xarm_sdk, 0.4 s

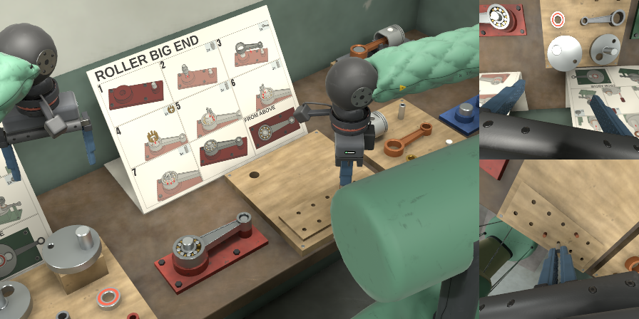R 561 -70 946, 0 -1 -100, 92 -40 0, 6. L 631 430 1083, 2 4 -100, -2 100 4, 110. Camera -211 351 1743, 73 -21 -65, -31 -95 -5
right.set_servo_cartesian([561.1, -70.3, 946.0, 180.0, 0.5, 66.3])
right.set_gripper_position(48)
left.set_servo_cartesian([630.7, 430.5, 1082.9, 177.5, 1.0, -179.0])
left.set_gripper_position(850)

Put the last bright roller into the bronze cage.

right.set_servo_cartesian([549.5, 23.3, 951.2, 180.0, 0.4, 66.3])
right.set_gripper_position(2)
left.set_servo_cartesian([630.7, 432.5, 1081.8, 177.5, 1.0, -179.0])
